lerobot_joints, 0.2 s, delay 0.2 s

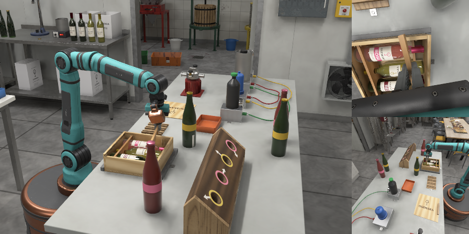R joints 15 -1 100 0 81 68, 628 -150 166, 0 0 -100, 99 13 0, 8. Base. Camera 1142 -1710 938, -24 88 -40, 97 26 0
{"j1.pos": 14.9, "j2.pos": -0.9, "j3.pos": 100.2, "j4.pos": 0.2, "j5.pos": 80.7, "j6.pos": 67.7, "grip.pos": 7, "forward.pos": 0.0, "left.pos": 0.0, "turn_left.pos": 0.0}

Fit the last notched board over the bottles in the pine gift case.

{"j1.pos": 16.8, "j2.pos": 1.1, "j3.pos": 101.4, "j4.pos": -0.2, "j5.pos": 77.3, "j6.pos": 73.4, "grip.pos": 0, "forward.pos": 0.0, "left.pos": 0.0, "turn_left.pos": 0.0}
